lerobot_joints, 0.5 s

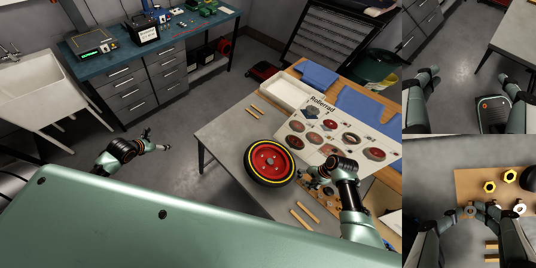R joints 3 31 78 31 -82 120, 419 -454 24, 0 0 -100, -59 -81 0, 21, tips 0 -20 146, 12 18 146, -12 18 146. L joints -31 35 127 22 -53 102, 402 300 151, 60 -11 -79, -18 -98 0, 107, tips 0 63 145, 12 -61 147, -12 -62 147. Torso joints 931. Base. Camera 117 16 797, 50 12 -86, 23 -97 0
{"right_j1.pos": 2.7, "right_j2.pos": 31.2, "right_j3.pos": 77.6, "right_j4.pos": 31.4, "right_j5.pos": -82.1, "right_j6.pos": 119.9, "right_grip.pos": 16, "right_thumb_x.pos": 0.0, "right_thumb_y.pos": -19.9, "right_thumb_z.pos": 146.1, "right_index_x.pos": 11.5, "right_index_y.pos": 17.6, "right_index_z.pos": 146.2, "right_middle_x.pos": -11.5, "right_middle_y.pos": 17.9, "right_middle_z.pos": 146.3, "left_j1.pos": -31.4, "left_j2.pos": 34.7, "left_j3.pos": 127.1, "left_j4.pos": 21.5, "left_j5.pos": -53.1, "left_j6.pos": 102.5, "left_grip.pos": 85, "left_thumb_x.pos": 0.0, "left_thumb_y.pos": 62.8, "left_thumb_z.pos": 145.5, "left_index_x.pos": 11.5, "left_index_y.pos": -61.3, "left_index_z.pos": 146.9, "left_middle_x.pos": -11.5, "left_middle_y.pos": -61.6, "left_middle_z.pos": 146.7, "t1.pos": 931.0, "forward.pos": 0.0, "left.pos": 0.0, "turn_left.pos": 0.0}

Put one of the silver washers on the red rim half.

{"right_j1.pos": 2.1, "right_j2.pos": 32.3, "right_j3.pos": 80.6, "right_j4.pos": 32.2, "right_j5.pos": -84.2, "right_j6.pos": 121.3, "right_grip.pos": 12, "right_thumb_x.pos": 0.0, "right_thumb_y.pos": -20.2, "right_thumb_z.pos": 145.0, "right_index_x.pos": 11.5, "right_index_y.pos": 10.9, "right_index_z.pos": 146.2, "right_middle_x.pos": -11.5, "right_middle_y.pos": 11.3, "right_middle_z.pos": 146.3, "left_j1.pos": -31.4, "left_j2.pos": 34.8, "left_j3.pos": 127.1, "left_j4.pos": 21.5, "left_j5.pos": -53.0, "left_j6.pos": 102.6, "left_grip.pos": 85, "left_thumb_x.pos": 0.0, "left_thumb_y.pos": 62.9, "left_thumb_z.pos": 145.4, "left_index_x.pos": 11.5, "left_index_y.pos": -61.3, "left_index_z.pos": 146.7, "left_middle_x.pos": -11.5, "left_middle_y.pos": -61.5, "left_middle_z.pos": 146.2, "t1.pos": 931.0, "forward.pos": 0.0, "left.pos": 0.0, "turn_left.pos": 0.0}
